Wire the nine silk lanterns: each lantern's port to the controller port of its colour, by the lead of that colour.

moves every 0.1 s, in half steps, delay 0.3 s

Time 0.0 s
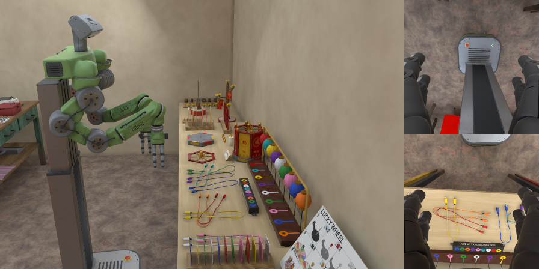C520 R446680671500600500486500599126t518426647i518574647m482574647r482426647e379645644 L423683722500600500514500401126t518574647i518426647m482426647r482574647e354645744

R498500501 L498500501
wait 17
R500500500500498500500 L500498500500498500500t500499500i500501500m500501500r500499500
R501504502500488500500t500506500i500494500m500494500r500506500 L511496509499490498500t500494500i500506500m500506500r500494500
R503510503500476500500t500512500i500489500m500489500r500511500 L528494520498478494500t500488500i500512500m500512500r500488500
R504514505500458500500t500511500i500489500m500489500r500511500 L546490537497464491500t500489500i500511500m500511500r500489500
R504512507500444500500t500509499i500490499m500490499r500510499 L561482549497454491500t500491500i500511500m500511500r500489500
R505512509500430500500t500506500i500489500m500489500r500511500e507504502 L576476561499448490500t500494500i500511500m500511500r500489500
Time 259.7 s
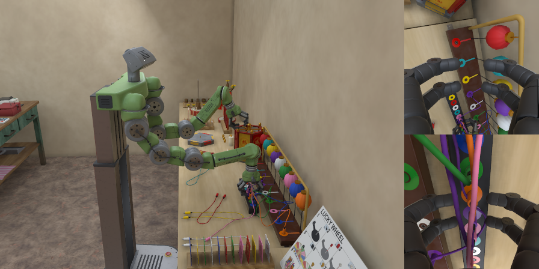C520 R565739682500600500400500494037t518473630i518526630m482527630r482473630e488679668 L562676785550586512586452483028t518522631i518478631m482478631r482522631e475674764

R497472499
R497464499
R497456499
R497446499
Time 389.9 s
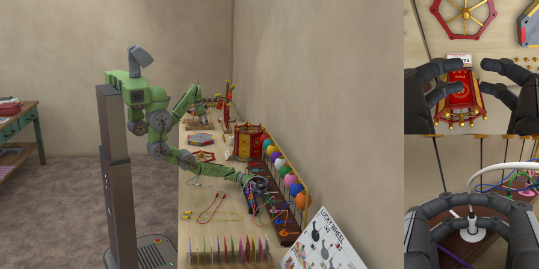C520 R590734695580505440440502420000t519492630i518503630m482511629r482490628e477696704 L504692843525595516488487598020t519518631i518482631m482481631r482519631e438680801

R497508499
R497502499
R497496499
hold
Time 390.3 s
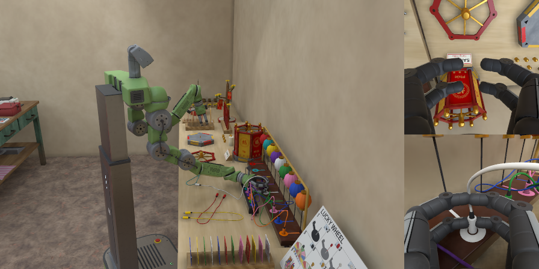C520 R590734695580505440440502420000t519492630i518503630m482511629r482490628e477696704 L505692843525596516488487598020t519518631i518482631m482481631r482519631e438680801

hold
R498500501
R498502501
hold
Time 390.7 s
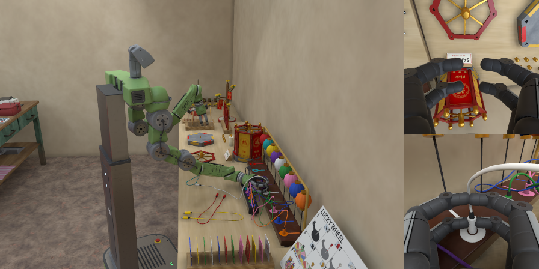C520 R590734695580505440440502420000t519492630i518503630m482511629r482490629e476696704 L505692843525596516488487598020t519518631i518482631m482481631r482519631e438680801

hold
Rt499522481i500469470m500469475r500530475
Rt499516487i500477480m500476483r500523483
Rt499501496i500497495m500493496r500507496
Rt499490499i500513500m500506501r500494501
Rt499489500i500516501m500508502r500492502
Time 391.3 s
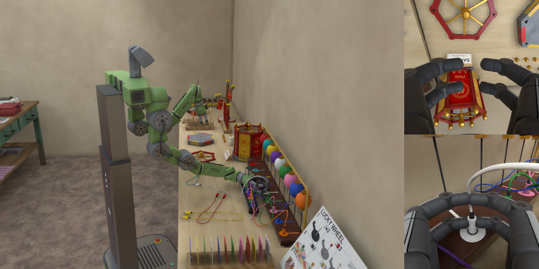C520 R590734695580505440440502420000t519492631i518503630m482511629r482490629e477696704 L505692843525596516488487598020t519518631i518482631m482481631r482519631e438680801

Rt500490502i500517502m500508502r500491502
Rt500496501i500508501m500506501r500493501
Ri500501500m500504501r500495501
Rt500501500
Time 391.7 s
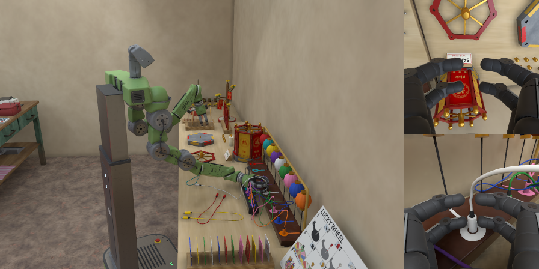C520 R590734695580505440440502420016t518483630i518515630m482517630r482484630e477696704 L505692844525596516488487598020t519518631i518482631m482481631r482519631e438680801

R496496499
R492490503
R494476502m500499500r500501500
R494464502m500498499r500503499
R492456503m500497499
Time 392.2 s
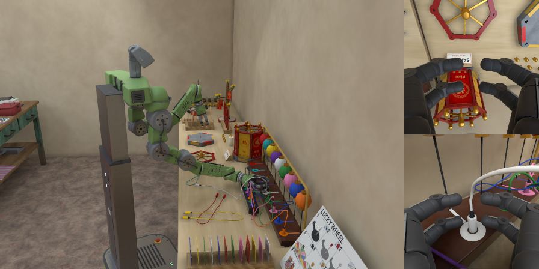C520 R590734695580506440440502420022t518481631i518519630m482521631r482478631e476696704 L505692843525596516488487598020t519518631i518482631m482481631r482519631e438680801

R487458506
R471464520r500501500
R456474532
R465486522
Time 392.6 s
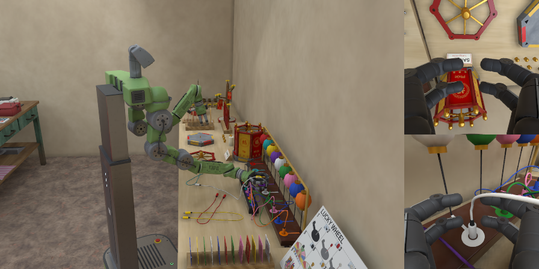C520 R589728696580505441440502420021t518481631i518519630m482520631r482480630e473695703 L505692843525596516488487598020t519518631i518482631m482481631r482519631e438679801

R486494507
hold
hold
hold
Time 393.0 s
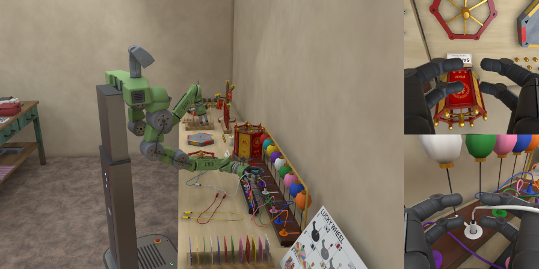C520 R582723701580505441441502420021t518481631i518518630m482518630r482481630e467694702 L505692843525596516488487598020t519518631i518482631m482481631r482519631e438679801

hold
hold
Rm500501501
hold
